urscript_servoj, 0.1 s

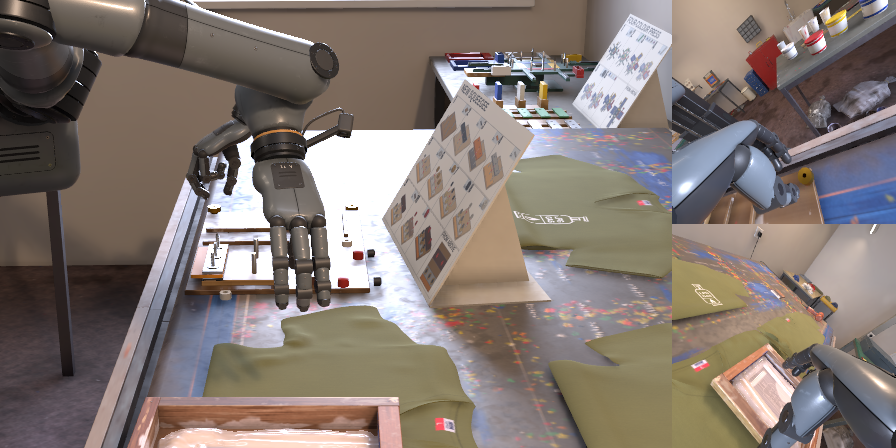R joints 60 128 -73 129 -104 87 -59, 320 -478 192, 0 1 -100, -17 -99 -1, 96, tips 17 -13 122, 29 106 123, 6 107 125, -18 107 121. L joints 88 70 -120 82 -59 88 11, 437 332 61, -1 0 -100, 100 -6 -1, 28, tips 17 -24 124, 26 -69 124, 6 -68 125, -13 -40 67. Torso joints 696. Base. Camera -84 -1615 657, 35 88 -32, 93 -37 0
servoj([1.0448, 2.2384, -1.2658, 2.2543, -1.8228, 1.5257, -1.0383]) # right
rq_move(0) # right
set_thumb([0.017, -0.013, 0.122]) # right
set_index([0.029, 0.106, 0.123]) # right
set_middle([0.006, 0.107, 0.125]) # right
set_ring([-0.018, 0.107, 0.121]) # right
servoj([1.5390, 1.2146, -2.0998, 1.4371, -1.0221, 1.5354, 0.2007]) # left
rq_move(182) # left
set_thumb([0.017, -0.024, 0.124]) # left
set_index([0.026, -0.069, 0.124]) # left
set_middle([0.006, -0.068, 0.125]) # left
set_ring([-0.013, -0.040, 0.067]) # left
set_torso([0.696])
set_base([0.000, 0.000, 0.0000])

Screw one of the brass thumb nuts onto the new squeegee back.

servoj([1.0451, 2.2378, -1.2653, 2.2545, -1.8227, 1.5267, -1.0379]) # right
servoj([1.5165, 1.2063, -2.1021, 1.4106, -1.0258, 1.5244, 0.1792]) # left
set_thumb([0.017, -0.025, 0.123]) # left
set_index([0.025, -0.069, 0.125]) # left
set_base([0.000, 0.000, 0.0004])
